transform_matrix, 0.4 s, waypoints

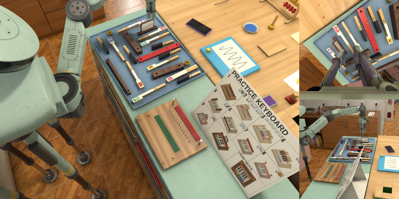R 761 339 182, 2 -2 -100, -51 -86 1, 25. Base. Camera 293 -545 1012, 23 45 -86, 89 -46 0
matrix: 0.861 -0.509 0.021 0.761 -0.508 -0.861 -0.020 0.339 0.028 0.006 -1.000 0.182; gripper: 0.025
base: 0.000 0.000 0.000

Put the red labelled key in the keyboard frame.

matrix: 1.000 -0.014 0.001 0.772 -0.014 -1.000 0.000 0.348 0.001 0.000 -1.000 0.145
